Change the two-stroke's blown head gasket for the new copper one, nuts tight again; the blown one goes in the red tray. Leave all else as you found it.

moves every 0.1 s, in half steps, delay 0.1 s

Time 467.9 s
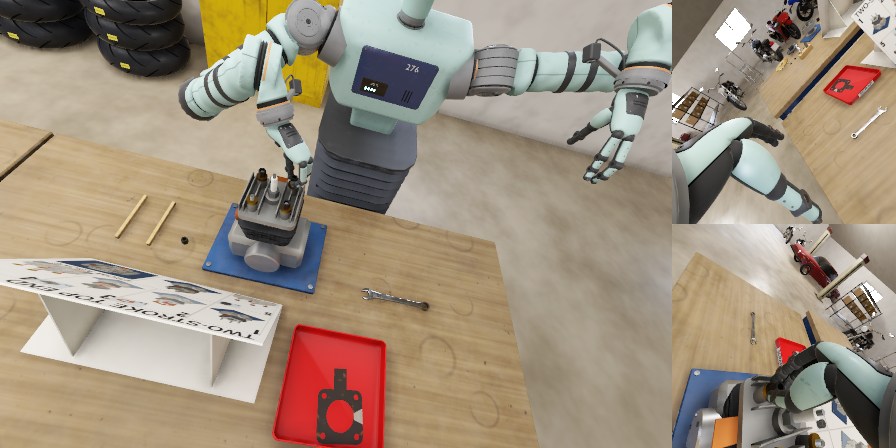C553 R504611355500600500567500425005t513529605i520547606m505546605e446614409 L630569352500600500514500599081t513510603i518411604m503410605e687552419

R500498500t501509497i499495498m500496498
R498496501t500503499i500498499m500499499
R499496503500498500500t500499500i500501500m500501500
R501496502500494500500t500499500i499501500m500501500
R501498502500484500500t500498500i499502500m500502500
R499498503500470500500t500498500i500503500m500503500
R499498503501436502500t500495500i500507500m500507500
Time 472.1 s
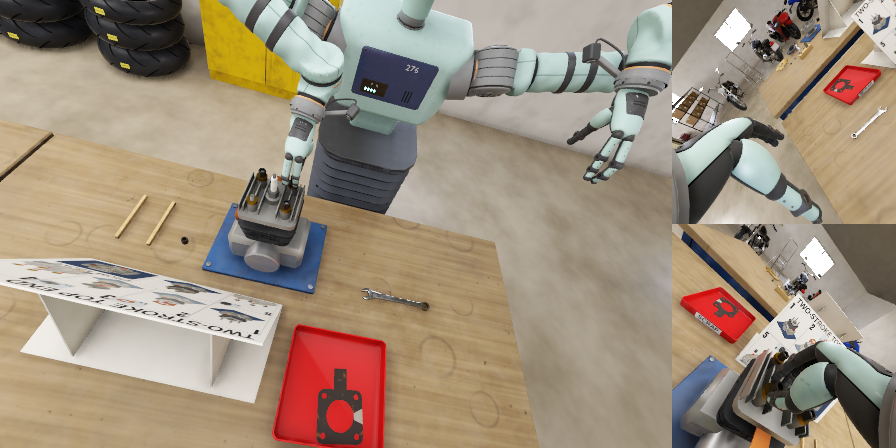C553 R504611355496599490469489406010t512528605i520550606m505551605e450539409 L630569352500600500514500599081t513510603i518411604m503410605e687552419

R498498501504508498500i499499499m500495500
R499496503500520500500t501506499i499497499m500499500
R501498502498548501500t501511498i498495498m500499498
R501498502497584503500t502514496i498493497m500497497
R500498500499604503500
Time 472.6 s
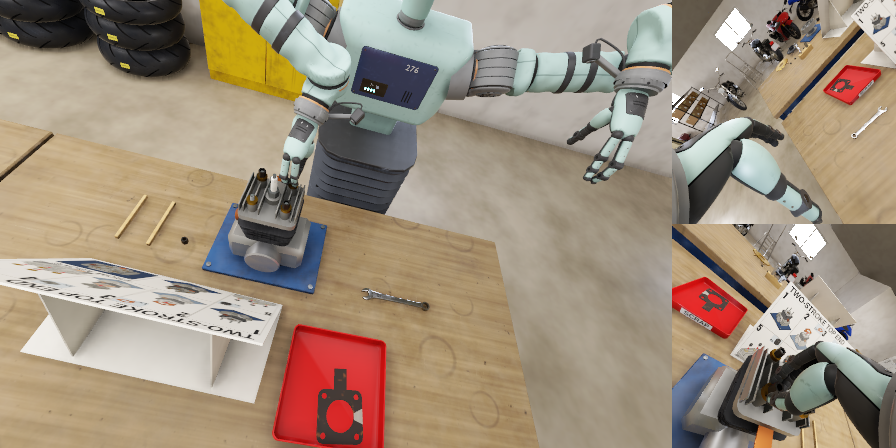C553 R504611355495600493443491418007t511528605i520548606m505547605e460536401 L629569353500600500514500599081t513510603i518411604m503410605e687552419

R499498498501610497500
R497496499501612493500m500498499
R497496499500612491500t505512496
R496498502500610491500
R498498501499610494500
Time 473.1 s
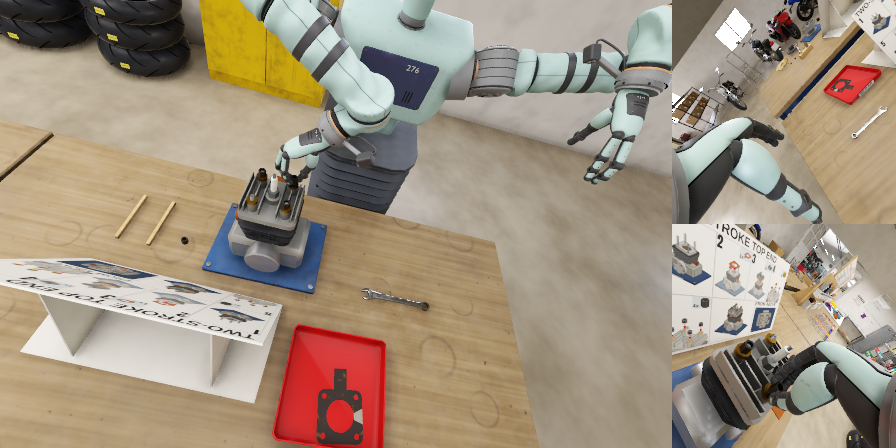C553 R504611355495600500400495499005t510529604i520547605m505547604e473538391 L630569352500600500514500599081t513510603i518411604m503410605e687552419

R498496501498612495500e497544477
R496498502497612497500
R496498502497610499500
R496498502497610499500
R496498502497612499500e442572508
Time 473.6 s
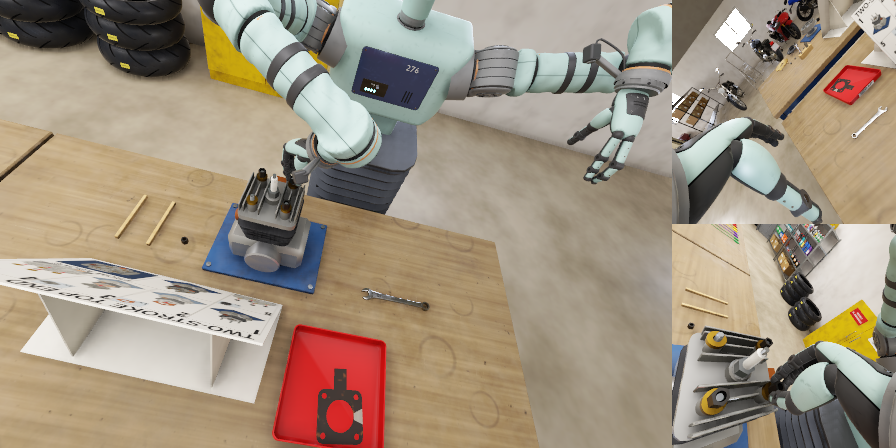C553 R505611355500600500451500587006t511530604i520548605m505548604e470550386 L630569352500600500514500599081t513510603i518411604m503410605e687552419

R496498502496612500500
R497498503494612501500
R497498503494612501500
R497498503496612500500
R497498503497612499500
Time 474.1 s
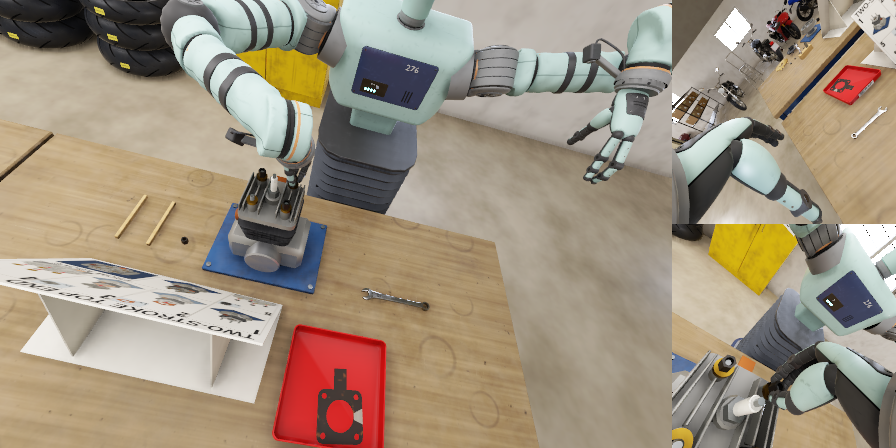C553 R505611355496600497561505579006t511530604i520548605m505548604e449572395 L630569352500600500514500599081t513510603i518411604m503410605e687552419

R496498502499614498500
R496498502500614496500
R496496502499612494500
R496496502499612492500t505512497i499492498
R499496503497594493500
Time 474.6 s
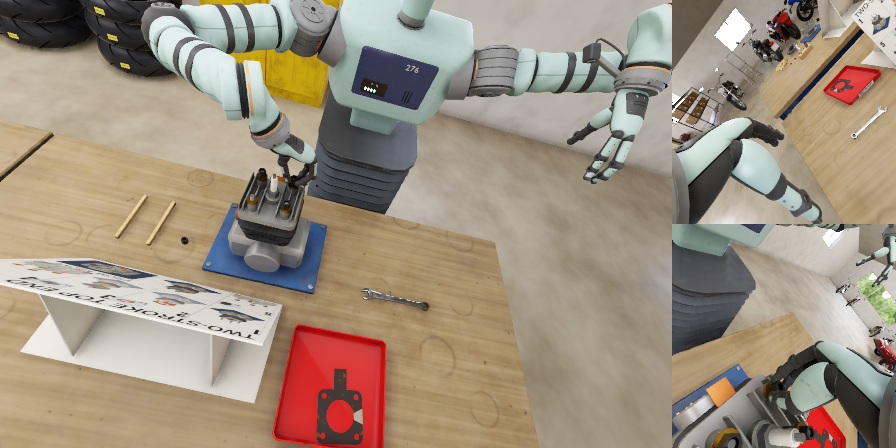C553 R504611355496600501600504494006t511530604i520548605m505548604e437579408 L629569352500600500514500599081t513510603i518411604m503410605e687552419

R499496503498562495500
R499498503499540498500
R501498502497534499500
R502496504497534499500
R502496504498532501500t505511496e500510500
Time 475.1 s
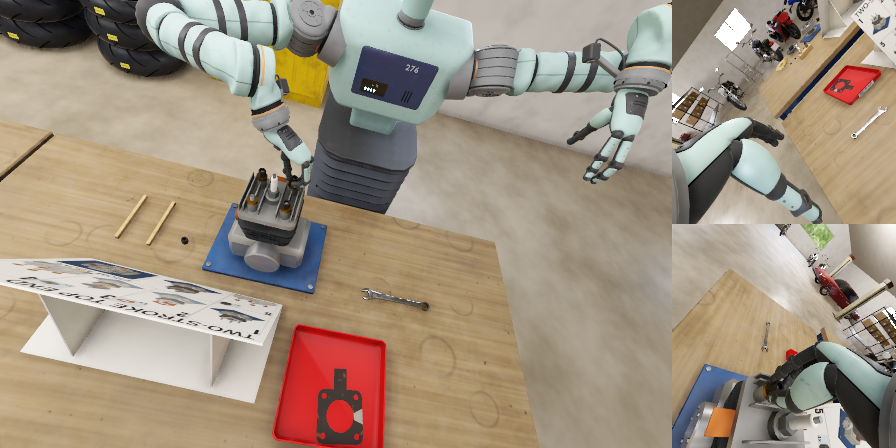C553 R504611355500600500579500439005t511530605i521548606m505547604e432578417 L629569352500600500514500599081t513510603i518411604m503410605e687552419

R503498503500530500500t505510496i498493497e511576484
R501498502500520500500t505511496e515590480
R499498503500508500500t506513496
Ri498492497
Rt504509497i498494498m500499500
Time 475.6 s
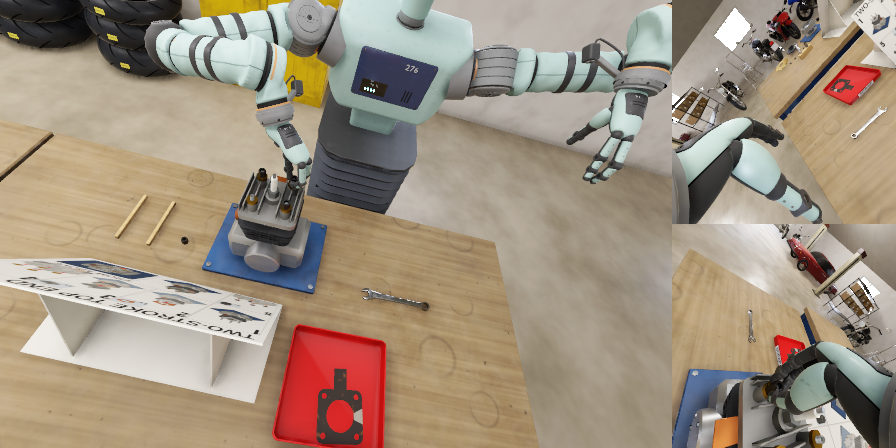C553 R504611355500600500564500423005t512529604i521548606m505547604e434590416 L629569352500600500514500599081t513510603i518411604m503410605e687552419

Rt504507498i498495498
Rt501503499i499498499m500499500
Rt500499500i501500500m500500499
R501496502499498498500t500499500i500501500m500501500
R501496502499496498500t501498500i500502500m500502500
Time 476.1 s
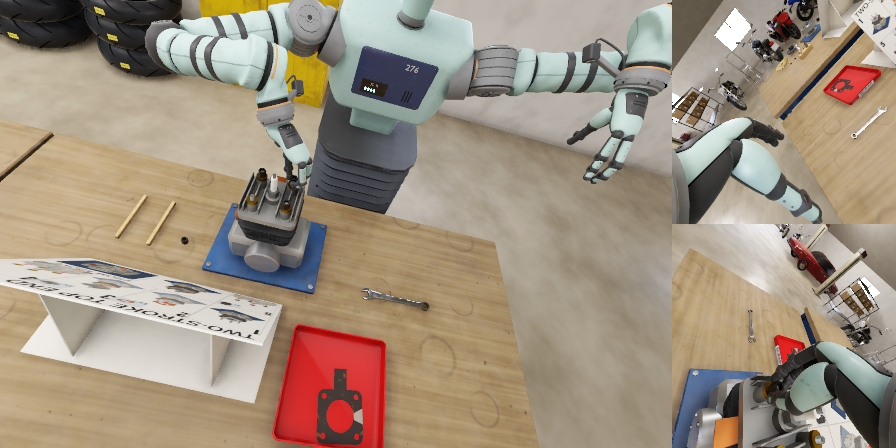C553 R504611355500600500564500423008t511528605i521549606m505547604e434590416 L629569352500600500514500599081t513510603i518411604m503410605e687552419

R500496504500486500500t501498500i500503500m500503500
R499496503500472500500t501496500i500506500m500506500
R500498500501440502500t500495500i499507500m500507501
R501500502502408504500i499505500
R501498502502394504500t500498500
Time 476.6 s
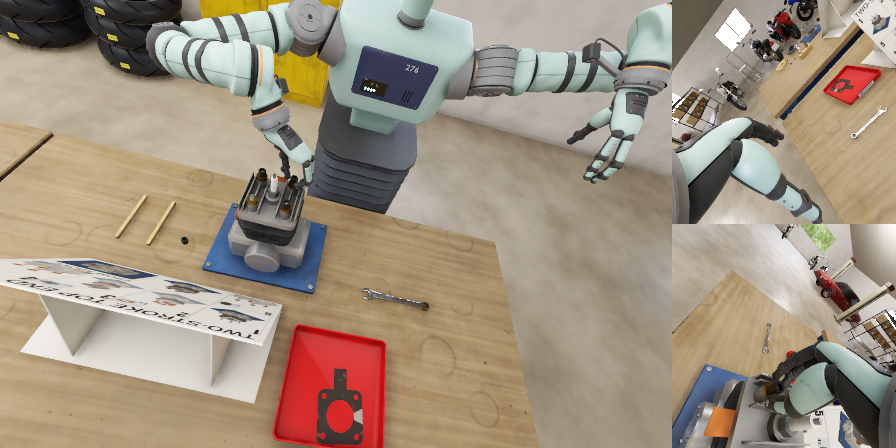C553 R504611355499600501587501451019t512523605i521556606m505554605e435590414 L629569353500600500514500599081t513510603i518411604m503410605e687552419

R501496502500392504500
R501496502498392505500t501500500m500501500
R502496504498392505500
R502496504500390504500
R499496503501390502500
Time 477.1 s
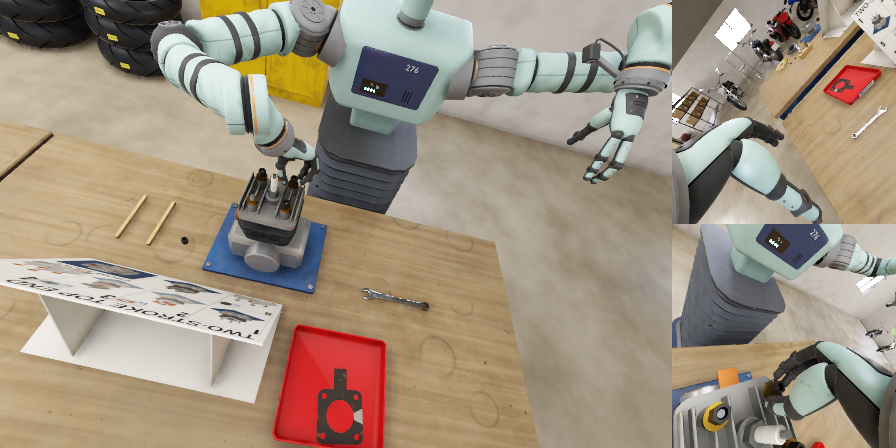C553 R504611355497600498586504551022t513522605i520557606m505557605e444582400 L629569352500600500514500599081t513510603i518411604m503410605e687552419

R499498503502392499500
R499498503502392499500
R498496501503392501500
R499496503503390501500
R499496503502390504500
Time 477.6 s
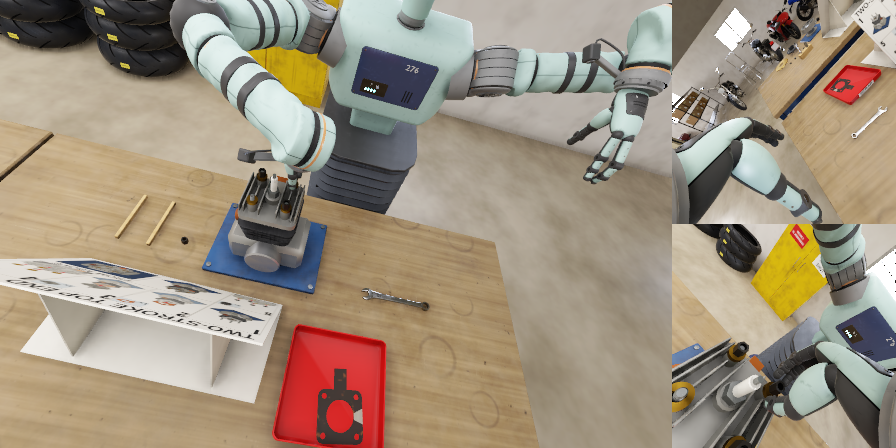C553 R504611355501600499499501600022t513522605i520557606m505557605e460564388 L630569352500600500514500599081t513510603i518411604m503410605e687552419

R497498503502392504500
R496498502502390504500
R498498501502390505500
R499496503501392508500e524458509
R499496503503392512500
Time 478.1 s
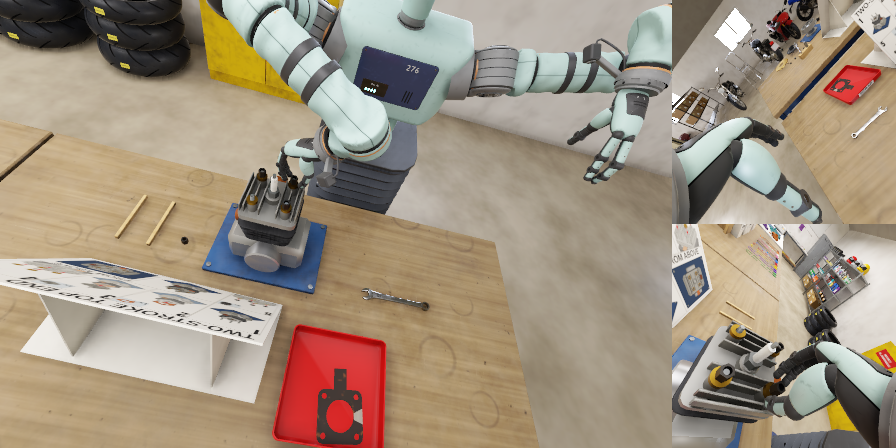C553 R504611355498600502413497549022t513522605i520557606m505557605e473546386 L630569352500600500514500599081t513510603i518411604m503410605e687552419

R500498504501392517500
R502498505498392521500
R501496506496392517500e475476528
R498496505494392511500
R495498504497394503500
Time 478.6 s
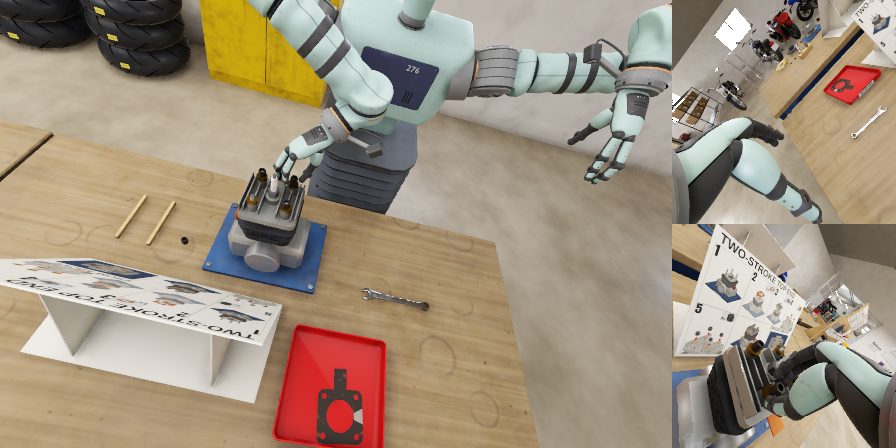C553 R505611355484598491416482448022t513522605i520557606m505557605e472536393 L630569352500600500514500599081t513510603i518411604m503410605e687552419

R495500504505394496500
R495498502514394492500
R494496501518398492500
R494496501510434493500
hold
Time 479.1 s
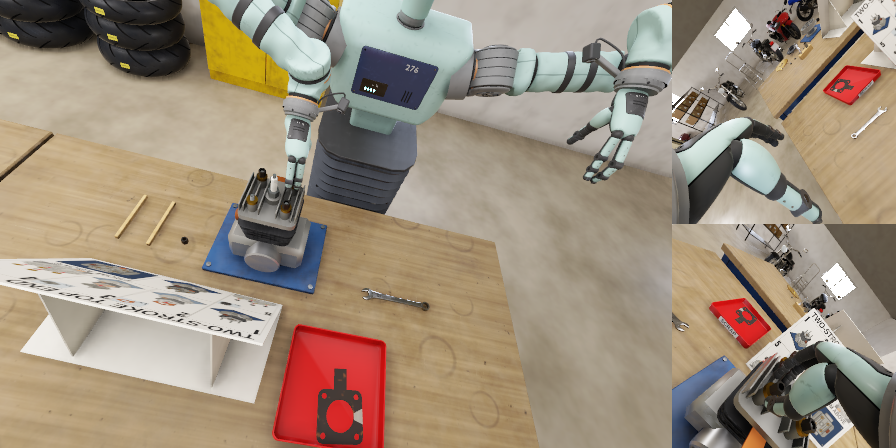C553 R504611355499600491500491400022t513522605i520557606m505557605e443542416 L629569353500600500514500599081t513510603i518411604m503410605e687552419

R499496498501498497500
R502496499
hold
R499498503500496500500t500503500i500496500m500498500
R496498502506470499500t500505500i500493500m500495500
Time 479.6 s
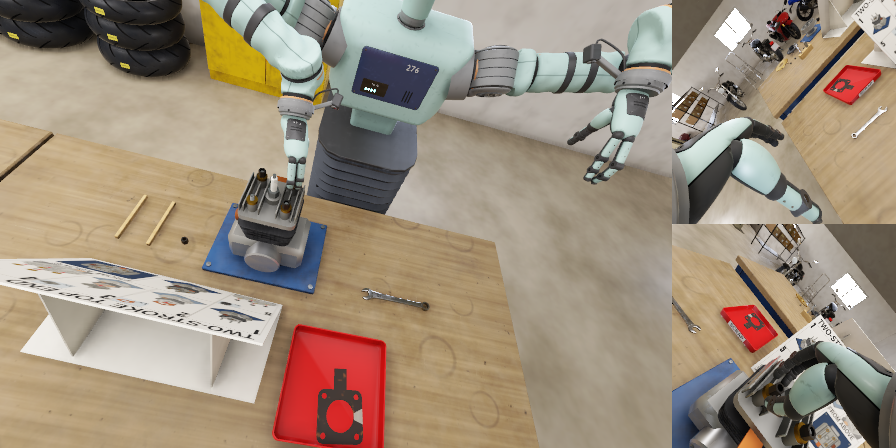C553 R504611355500600491502491400021t513522605i520556606m505556605e443542417 L630569352500600500514500599081t513510603i518411604m503410605e687552419

R496500502512440501500t500505500
R498498501512426501500t500505500i500493500m500495500
R498496501507426501500t500505500i500493500m500495500
R499496498502452499500t500505500i500493499m500495500
Rt500499500i499498499m500495500
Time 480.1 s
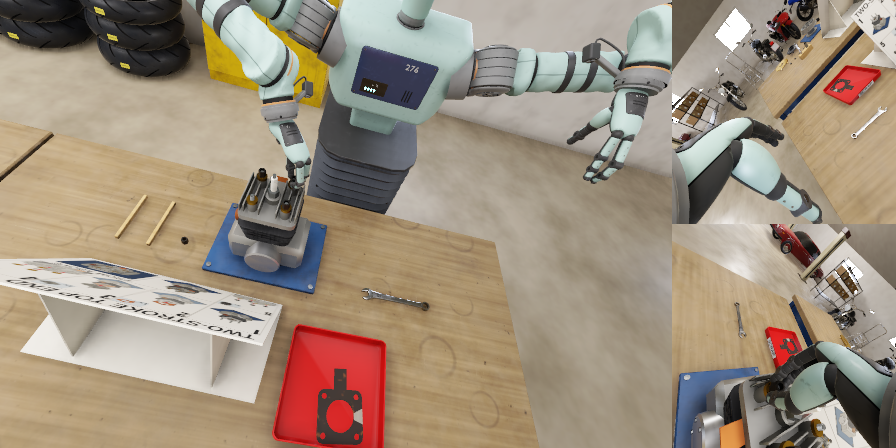C553 R504611355500600499554499416009t513528605i521549607m505550606e439545422 L629569352500600500514500599081t513510603i518411604m503410605e687552419

Rm500494500
R499498503500504500500t500506498i499495498m500499499
R499498503500514500500t500511497i499493498m500498498
R500498504500528500500t500513497m500497498
R500498504498558501500m499496498
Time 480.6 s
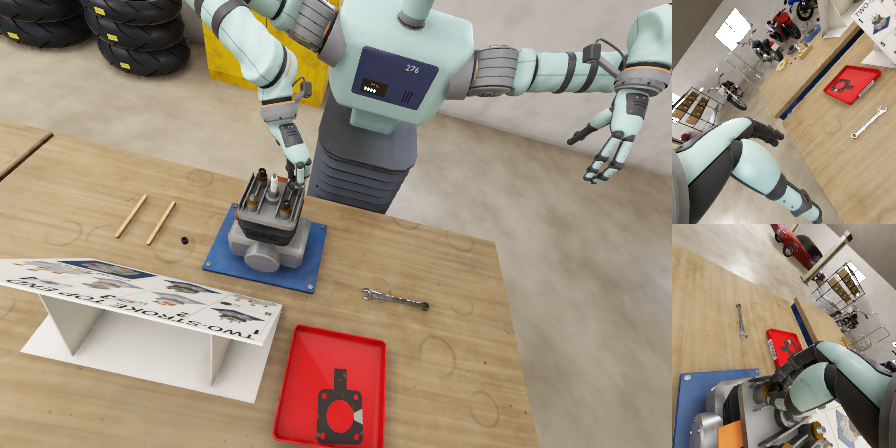C553 R504611355501600499547499412007t513528605i521547606m506548606e439544421 L629569352500600500514500599081t513510603i518411604m503410605e687552419

R500498504496588500500t501511497i498493498e527480466
R501498502491602500500t502511497m499493497
R501498502487606501500t503511497i497492498m500493497e568464426
R501496502490606502500t504512496i497493497
R502498499493606505500m500495497
